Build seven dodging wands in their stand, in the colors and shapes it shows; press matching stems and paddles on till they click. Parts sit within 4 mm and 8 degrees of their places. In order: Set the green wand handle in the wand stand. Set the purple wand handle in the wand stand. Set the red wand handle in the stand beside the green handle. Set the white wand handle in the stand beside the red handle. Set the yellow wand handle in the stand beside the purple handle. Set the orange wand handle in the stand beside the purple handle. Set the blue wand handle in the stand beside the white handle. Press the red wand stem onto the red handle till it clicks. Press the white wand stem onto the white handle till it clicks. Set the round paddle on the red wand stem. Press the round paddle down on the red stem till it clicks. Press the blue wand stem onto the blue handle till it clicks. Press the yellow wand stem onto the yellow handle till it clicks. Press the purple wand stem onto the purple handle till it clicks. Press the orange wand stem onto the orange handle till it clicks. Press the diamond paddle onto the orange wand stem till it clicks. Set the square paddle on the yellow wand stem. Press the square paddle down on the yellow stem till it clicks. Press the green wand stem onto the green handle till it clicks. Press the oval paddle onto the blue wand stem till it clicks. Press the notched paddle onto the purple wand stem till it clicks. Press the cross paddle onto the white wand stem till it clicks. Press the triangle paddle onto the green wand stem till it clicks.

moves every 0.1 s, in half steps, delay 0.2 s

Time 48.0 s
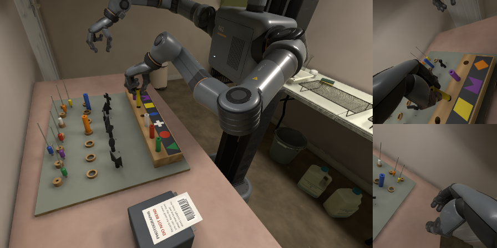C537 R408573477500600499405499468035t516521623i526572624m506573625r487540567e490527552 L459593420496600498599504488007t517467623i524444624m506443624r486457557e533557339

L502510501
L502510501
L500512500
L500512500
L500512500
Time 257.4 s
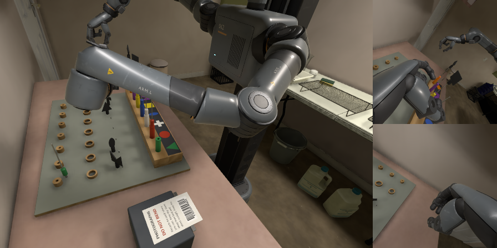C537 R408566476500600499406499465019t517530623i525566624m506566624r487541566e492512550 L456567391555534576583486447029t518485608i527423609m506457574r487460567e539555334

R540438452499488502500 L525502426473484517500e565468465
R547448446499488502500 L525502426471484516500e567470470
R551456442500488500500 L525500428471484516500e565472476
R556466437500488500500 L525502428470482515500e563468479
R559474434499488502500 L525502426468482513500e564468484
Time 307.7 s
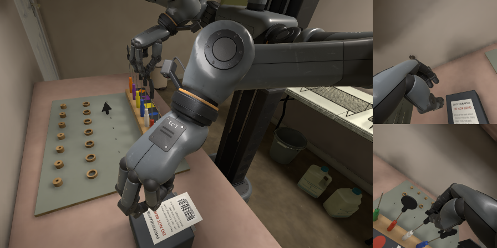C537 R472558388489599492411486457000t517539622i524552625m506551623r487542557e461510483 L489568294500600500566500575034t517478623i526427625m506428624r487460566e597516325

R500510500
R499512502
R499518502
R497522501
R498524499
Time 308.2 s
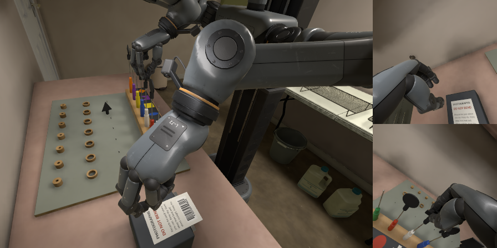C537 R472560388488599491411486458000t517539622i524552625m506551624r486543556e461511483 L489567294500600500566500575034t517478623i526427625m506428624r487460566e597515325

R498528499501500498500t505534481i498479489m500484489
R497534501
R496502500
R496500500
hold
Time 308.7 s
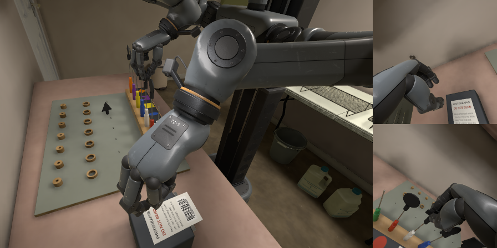C537 R472561387488599490411484458000t517540622i524552625m506552623r486543556e461511483 L490567294499600500566500575034t517478623i526427625m506428624r487460566e597515325

R502502501500500500500
hold
hold
hold
R497502501501502498500t503523490i499486494m500489494
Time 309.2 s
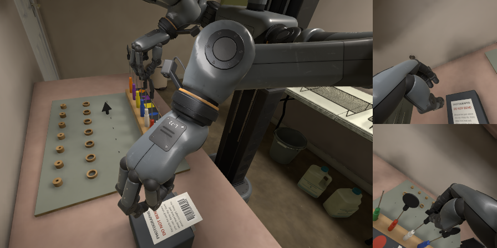C537 R472560388488599491411485458000t517540622i524552625m506552623r486543556e461511483 L489567294500600500566500575034t517478623i526427625m506428624r487460566e597516325

Rt501506498i500497499m500497499
Rt500499500i500501500m500501500
Rt500499500i500501500m500501500
Rt500499500i500502500m500502500
Rt500498500i500502500m500502500
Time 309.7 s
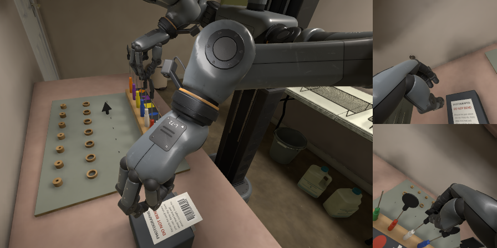C537 R472560388489599491410486458000t517538622i524554625m506553624r486543556e461511483 L489568294500600500566500575034t517478623i526427625m506428624r487460566e597515325

Rt500493500i501509499m500508500r500499503
R500500500t500492500r500499505
Rt500496501m500506501r500499505
Rr500499505
Rr500499505e508472501
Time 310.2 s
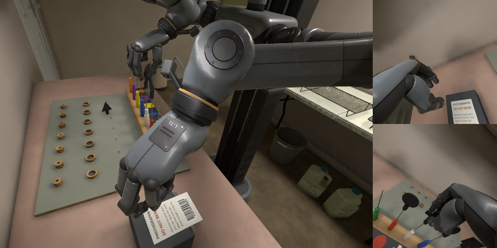C537 R472561388489599491410486458013t517531622i525561624m506560624r487542559e461511483 L489568294500600500566500575034t517478623i526427625m506428624r487460566e597516325

Rr500499504e514450502
Rr500499503e519446502
Re520450500
R499500502e515466500
R499500502501500498500e506484501
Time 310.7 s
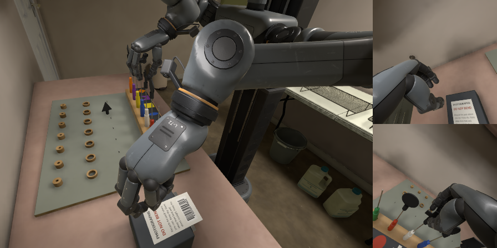C537 R472561388489599491410486458016t517530623i525564624m506563625r487540566e463503483 L489568294500600500566500575034t517478623i526427625m506428624r487460566e597515325

R499500502
hold
hold
R503470499499500502500t500498500i500501500m500502500
R500438500t500495500i500504500m500505500
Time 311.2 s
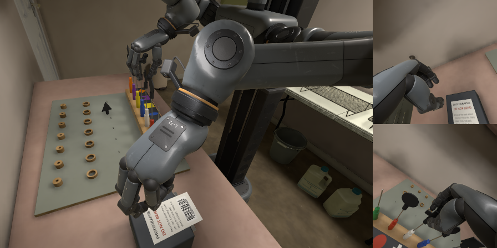C537 R472561388490599491410487458016t517530623i525564624m506563625r487540567e465498484 L489568294500600500566500575034t517478623i526427625m506428624r487460566e597515325

R494424504502508501500
R488428508503516499500m500503500
R471464518502526496500
R451506527502534494500
R445532531503538493500
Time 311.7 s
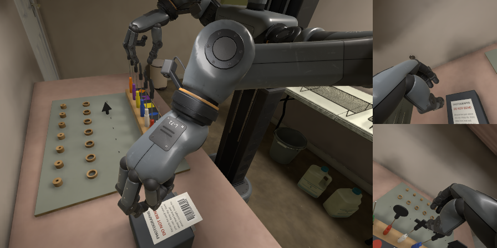C537 R471546389489599493408487463025t516526623i525567624m506567625r487540567e468493485 L489568294500600500566500575034t517478623i526427625m506428624r487460566e597515325

R446538529502536494500
R450540531502536494500
R452540530501538494500
R453542528501538494500
R451544527501538494500
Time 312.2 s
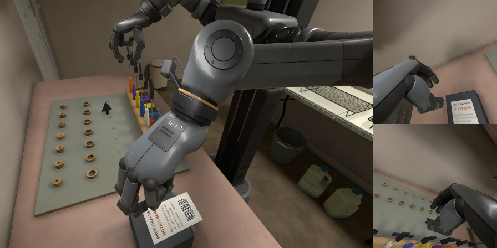C537 R457553396493600498400493495026t516526623i525567624m506568625r487540567e466496486 L489568294500600500566500575034t517478623i526427625m506428624r487460566e597515325

R453544528500536496500
R452544530500536496500
R455544529498538495500
R456546527498538495500
R456548527498536495500
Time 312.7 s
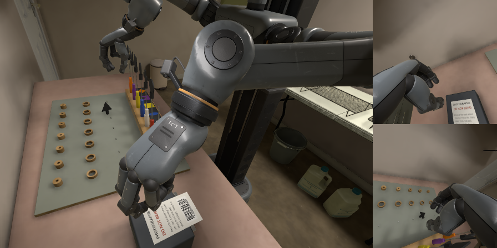C537 R444565404499600499405499531026t516526623i525567624m506568625r487540567e463503485 L489568294500600500566500575034t517478623i526427625m506428624r487460566e597515325

R457548525496536494500
R458550526496538494500
R460552526496538494500
R465554522495536496500
R470558520497534497500
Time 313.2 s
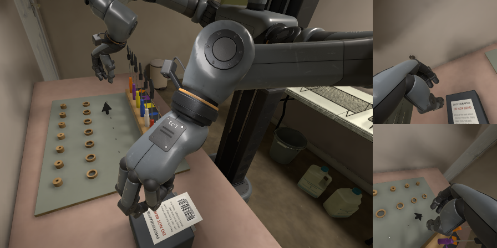C537 R433578411504600495422506562026t516526623i525567624m506568625r487540567e461511484 L489568294500600500566500575034t517478623i526427625m506428624r487460566e597515325

R482568512497526497500
R493574506498514499500
R499564502
R500546500
R500526500500500500500
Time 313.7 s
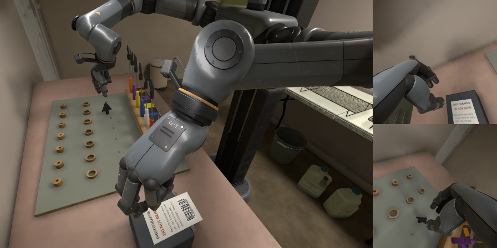C537 R426595415506599491441510580026t517526623i525567624m506568625r487540567e459521482 L489568294500600500566500575034t517478623i526427625m506428624r487460566e597515325

hold
hold
hold
R502514501t500505500i500496500m500495500
R502530501498500499500
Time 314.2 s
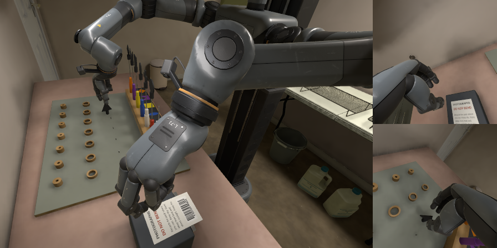C537 R426602415506599492441510580026t517526623i525567624m506568625r487540567e459525480 L489568294500600500566500575034t517478623i526427625m506428624r487460566e597515325

R502536501i500496500m500495500
R500530500t500504500i500496500m500495500
R502524501i500496500m500495500
R501518503t500503500i500496500m500495500
Rt500504500i500496500m500495500
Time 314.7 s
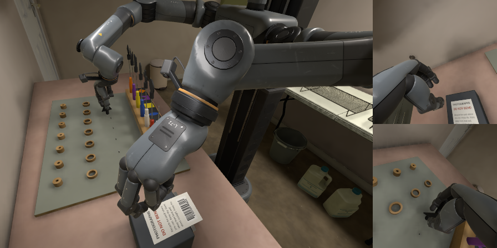C537 R426609415506599491441511580013t517532623i525562624m506561625r487540567e459528480 L489568294500600500566500575034t517478623i526427625m506428624r487460566e597515325

R500502500i500496500m500495500
Rt500504500i500496500m500494500
Rt500504500i500496500
Rt500504500i500495500
Rt501507498i500497499m500496498
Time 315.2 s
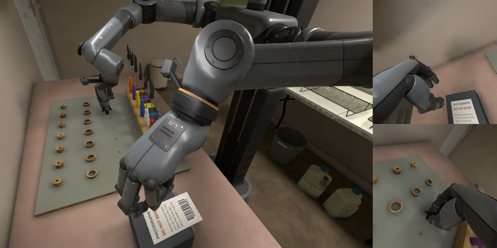C537 R426611415506599491441511580001t517536624i524556625m506553625r487540567e459529479 L489568294500600500566500575034t517478623i526427625m506428624r487460566e597515325

Rt503521491i499490495m500489493r500500498
Rt505534482i499484492m500483489r500500497
Rt506536480i498481491m500481488r500500497
Ri498481490m500481488r500500497
R500494500t505535480r500500497
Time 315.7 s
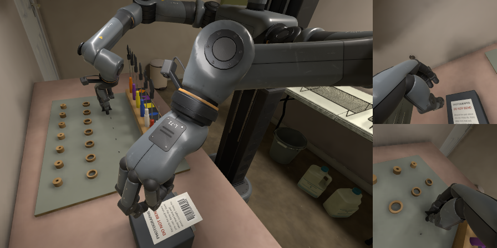C537 R426611415506599491441511580000t517540623i524554624m506551624r487540564e459529479 L489568294500600500566500575034t517478623i526427625m506428624r487460566e597515325

R500470500i498480490r500500497
R500440500r500500497
R503418497500494500500
R510412491502484501500r500501498
R526420476504474502500
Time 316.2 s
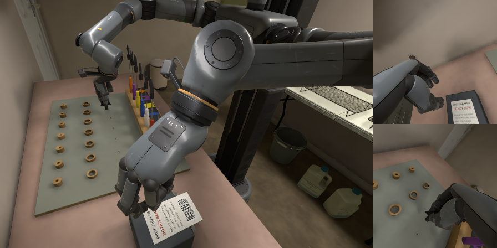C537 R426602415506599491441511580000t517540623i524554624m506551624r487540560e459526481 L489568294500600500566500575034t517478623i526427625m506428624r487460566e597515325

R538434462504468502500
R544442454504464502500r500501498
R547446451503462503500
R550446450503462503500
R551448452503464503500
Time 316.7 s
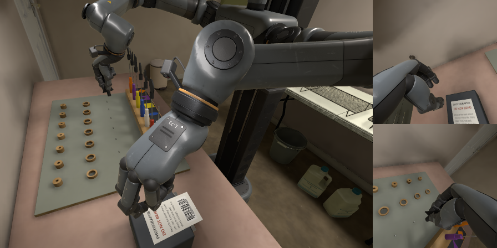C537 R435583406506600495421508561000t517540623i524554624m506551624r487542557e460515480 L489568294500600500566500575034t517478623i526427625m506428624r487460566e597515325

R552450450503464503500
R550452450503464503500
R551452448501462503500
R553452449500462504500
R554454449500464504500
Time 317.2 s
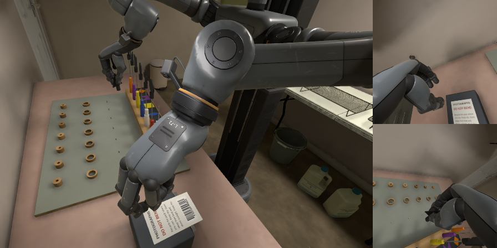C537 R449569393503600499405503530000t517540623i524554624m506551624r487542556e464507474 L489568294500600500566500575034t517478623i526427625m506428624r487460566e597515325

R554456449500464504500
R553456447500462504500
R553456447498462504500
R553456447498464504500
R554460449498464504500
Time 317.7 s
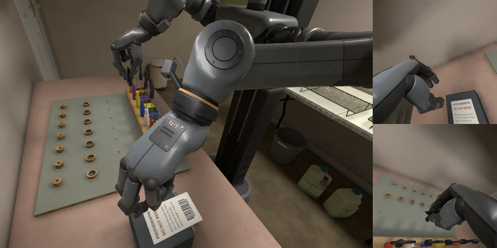C537 R464557379499600501400499495000t517540623i524554624m506551624r487542556e468500467 L489568294500600500566500575034t517478623i526427625m506428624r487460566e597515325

R555462448498464504500
R556462446498464506500
R557468444498462506500
R555480448497464503500
R539516465497474501500
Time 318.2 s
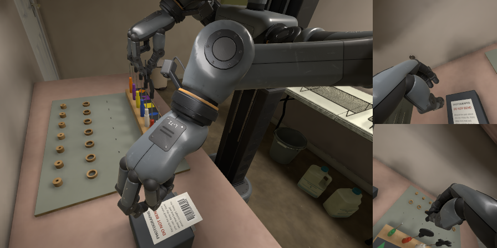C537 R479546364494600498408494461000t517540623i524554624m506551624r487542556e474496460 L489568294500600500566500575034t517478623i526427625m506428624r487460566e597515325

R519550482497484501500
R505558493
R500548500500498500500
R501526503
hold
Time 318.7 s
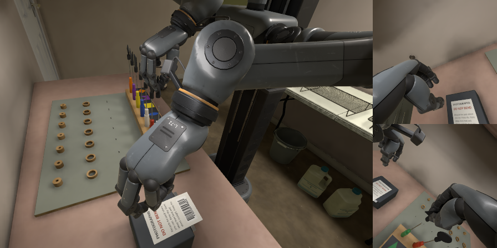C537 R486554357493600496416492446000t517540622i524554624m506551624r487542556e475499455 L489568294500600500566500575034t517478623i526427625m506428624r487460566e597515325

hold
hold
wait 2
R500502500
R501506498500498500500
R503510499
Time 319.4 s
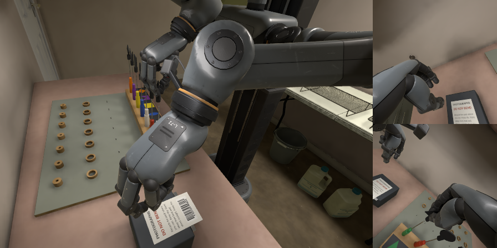C537 R486556357493600496416492446000t517540622i524554624m506551624r487542556e475500455 L489568294500600500566500575034t517478623i526427625m506428624r487460566e597515325

R502512501497498501500
R502512501497498501500
R500510500500498500500
R502510501
R500512500
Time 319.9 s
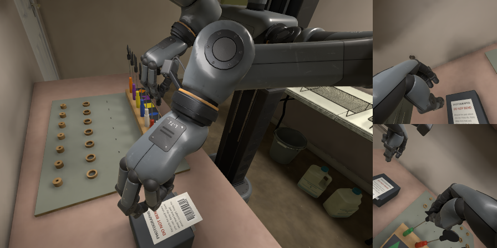C537 R486559357493600495417491445000t517540622i524554624m506551624r487542556e474501455 L489568294500600500566500575034t517478623i526427625m506428624r487460566e597515325

R500512500
R499512502
R499512502
R500510500
R502510501
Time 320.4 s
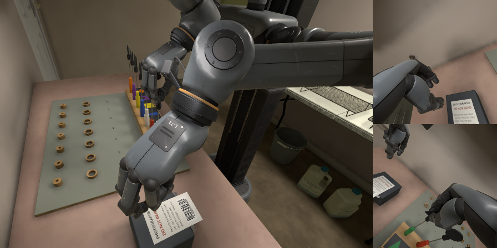C537 R486562357493600496417492444000t517540622i524554624m506551624r487542556e474502455 L489568294500600500566500575034t517478623i526427625m506428624r487460566e597515325

R502514501
R500518500t505534481r500501500
R500522500
R500524500
R500530500t506535480i498481491
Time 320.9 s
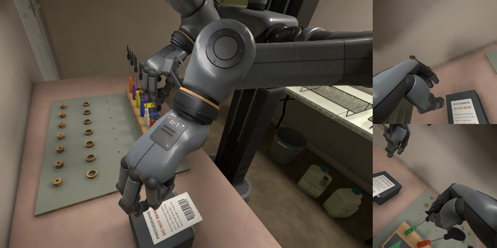C537 R486563357493600495417491444000t517540622i524554624m506551624r486542556e474503454 L489567294499600500566500575034t517478623i526427625m506428624r487460566e597515325

R497534501
R496502498
R496500498503500499500
R497504497
hold
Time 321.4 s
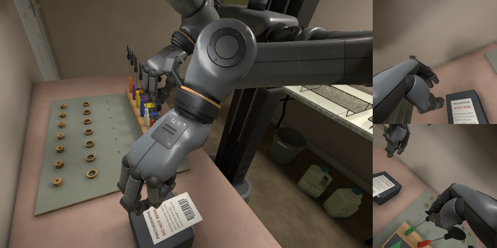C537 R486563357493600495418491444000t517540622i524555624m506551624r486543556e474503454 L490567294499600500566500575034t517478623i526427625m506428624r487460566e597515325

hold
hold
hold
R500502500501500498500t504527486i499485493m500485491
R501500503502500496500t501510496i500495498m500495497
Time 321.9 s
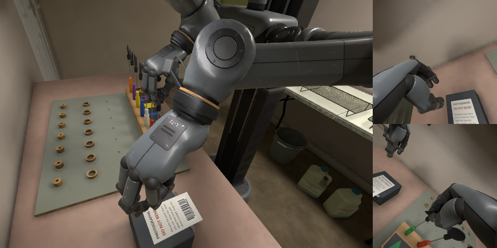C537 R486563357493600495417491444000t517541622i524555624m506551624r486543556e474503454 L489567294500600500566500575034t517478623i526427625m506428624r487460566e597515325

Rt500499500i500501500m500501500
Rt500499500i500501500m500501500
Rt500499500i500502500m500502500
Rt500499500i500502500m500502500
Rt500495500i501506500m500507500r500499502
